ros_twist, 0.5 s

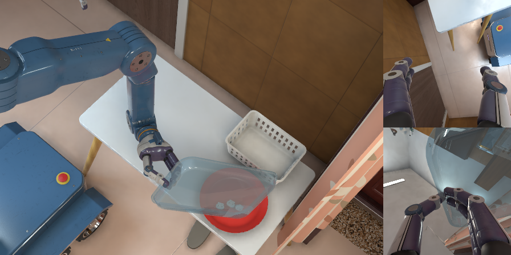R 275 -517 256, -48 -82 31, 75 -57 -35, 0, tips 0 -10 145, 12 2 144, -12 5 146. L 628 35 208, 9 -30 -95, -92 33 -19, 126, tips 0 75 145, 12 -74 147, -12 -74 147. Camera -133 -809 1541, 39 24 -89, 63 -77 7

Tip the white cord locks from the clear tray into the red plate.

right_twist: {linear: {x: 0.001, y: 0.001, z: -0.002}, angular: {x: -0.05, y: 0.04, z: 0.01}}
right_gripper: {position: 0.000}
right_thumb: {thumb_x: 0.000, thumb_y: 0.000, thumb_z: 0.000}
right_index: {index_x: 0.000, index_y: 0.000, index_z: 0.000}
right_middle: {middle_x: 0.000, middle_y: 0.000, middle_z: 0.000}
left_twist: {linear: {x: 0.000, y: 0.000, z: 0.000}, angular: {x: 0.00, y: 0.00, z: 0.00}}
left_gripper: {position: 0.126}
left_thumb: {thumb_x: 0.000, thumb_y: 0.000, thumb_z: 0.000}
left_index: {index_x: 0.000, index_y: 0.000, index_z: 0.000}
left_middle: {middle_x: 0.000, middle_y: 0.000, middle_z: 0.000}
